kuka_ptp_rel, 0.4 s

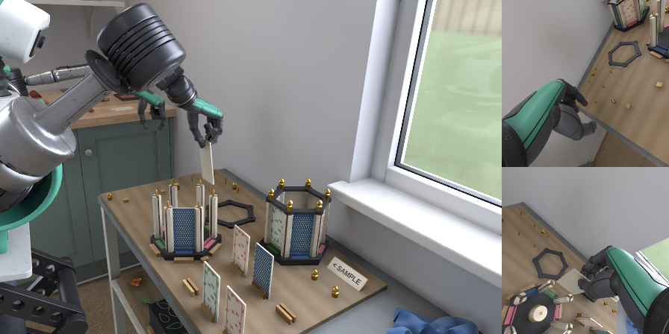R joints 141 19 -117 106 86 -57 77, 500 39 297, 5 0 -100, 97 22 4, 0, tips 16 41 123, 21 56 124, 4 54 123, -10 40 66, -21 39 60. L joints 133 94 -116 103 102 -64 -21, 471 423 237, -1 0 -100, -88 48 1, 20, tips 15 -22 124, 15 -72 125, 6 -43 74, -9 -40 66, -22 -39 59. Torso joints 232. Base. Camera 119 -873 637, 46 80 -38, 87 -48 4

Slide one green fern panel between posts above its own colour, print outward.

R: PTP_REL {A1 -0.79, A2 3.94, A3 -0.67, A4 3.29, A5 -2.46, A6 3.41, A7 0.47}
L: PTP_REL {A1 -0.01, A2 -0.02, A3 -0.02, A4 -0.06, A5 0.04, A6 0.02, A7 -0.05}
L: GRIP(19.6)
